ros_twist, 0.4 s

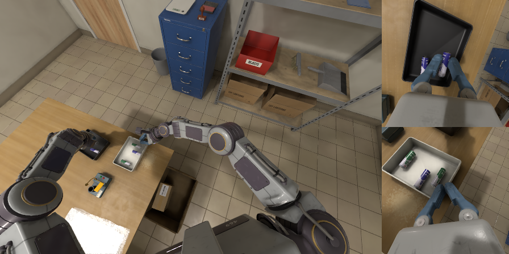R 478 143 40, 17 78 -60, 98 -5 21, 0. L 560 383 49, 33 19 -92, 71 -69 11, 12. Base. Camera 215 -19 675, 36 -13 -92, -34 -94 0

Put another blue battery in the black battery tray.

right_twist: {linear: {x: 0.000, y: 0.000, z: 0.000}, angular: {x: 0.00, y: 0.00, z: 0.00}}
right_gripper: {position: 0.000}
left_twist: {linear: {x: 0.001, y: 0.001, z: -0.040}, angular: {x: 0.00, y: 0.00, z: 0.00}}
left_gripper: {position: 0.000}
cmd_vel: {linear: {x: 0.000, y: 0.000}, angular: {z: 0.000}}
